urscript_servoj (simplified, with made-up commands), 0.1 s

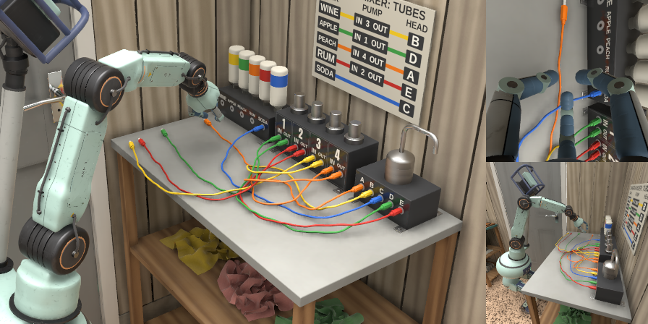R joints -22 3 93 9 32 40, 576 245 109, 54 37 -76, 80 -50 32, 26, tips 0 -21 147, 18 10 147, -18 11 146. Torso joints 25. Base. Camera -453 -1343 975, 51 71 -48, 82 -58 1
servoj([-0.3838, 0.0514, 1.6184, 0.1522, 0.5556, 0.6899])
rq_move(208)
set_thumb([0.000, -0.021, 0.147])
set_index([0.018, 0.010, 0.147])
set_middle([-0.018, 0.011, 0.146])
set_torso([0.025])
set_base([0.000, 0.000, 0.0000])

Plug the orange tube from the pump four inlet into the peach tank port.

servoj([-0.3741, 0.0933, 1.5615, 0.3300, 0.6355, 0.4181])
set_thumb([0.000, -0.021, 0.146])
set_index([0.019, 0.010, 0.147])
set_middle([-0.018, 0.011, 0.147])
set_base([0.000, 0.000, -0.0002])
